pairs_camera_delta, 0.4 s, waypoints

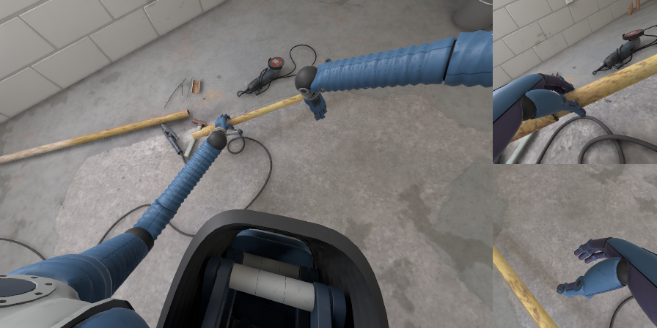R 304 -294 813, 10 -34 93, 63 75 21, 75, tips 16 25 147, 23 114 141, 6 115 142, -11 115 137. L -76 -192 953, 36 0 93, 41 90 -16, 30, tips 17 -49 142, 24 -97 142, 5 -90 143, -11 -88 138. Camera 958, -12 -34 -93

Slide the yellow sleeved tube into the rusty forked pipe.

R: position x=+0 y=+0 z=-4 rotation rx=+0.0 ry=+0.0 rz=+0.1 grip=-2 thumb thumb_x=+0 thumb_y=+0 thumb_z=+0 index index_x=+0 index_y=-1 index_z=+0 middle middle_x=+0 middle_y=+0 middle_z=+0 ring ring_x=+0 ring_y=+0 ring_z=+0 | L: position x=-35 y=-65 z=+58 rotation rx=+2.1 ry=+2.3 rz=+3.5 grip=-15 thumb thumb_x=+4 thumb_y=-34 thumb_z=-12 index index_x=-1 index_y=+18 index_z=+0 middle middle_x=+1 middle_y=+16 middle_z=-4 ring ring_x=+3 ring_y=+10 ring_z=-3
